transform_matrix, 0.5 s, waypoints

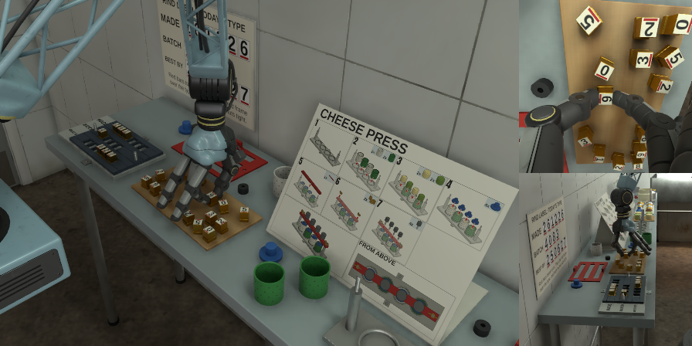R 570 16 40, -5 0 -100, -100 5 5, 12, tips 0 -19 175, 30 117 164, 0 17 178, -30 114 166. Camera -25 -728 735, 59 58 -56, 71 -71 1
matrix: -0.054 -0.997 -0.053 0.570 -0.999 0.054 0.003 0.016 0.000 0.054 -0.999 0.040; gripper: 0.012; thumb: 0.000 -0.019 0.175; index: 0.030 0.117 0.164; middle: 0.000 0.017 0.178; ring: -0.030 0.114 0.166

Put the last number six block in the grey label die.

matrix: -0.421 -0.906 -0.045 0.570 -0.907 0.421 0.021 0.030 0.000 0.050 -0.999 0.080; gripper: 0.000; thumb: 0.000 0.002 0.166; index: 0.030 0.109 0.170; middle: 0.000 -0.016 0.161; ring: -0.030 0.109 0.170
